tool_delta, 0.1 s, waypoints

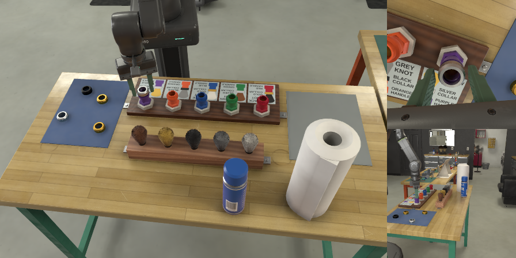R -204 713 758, 0 100 0, -96 0 -28, 45. Camera 1566, -5 77 64, 100 6 0

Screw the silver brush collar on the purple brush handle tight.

R500500499500500399500
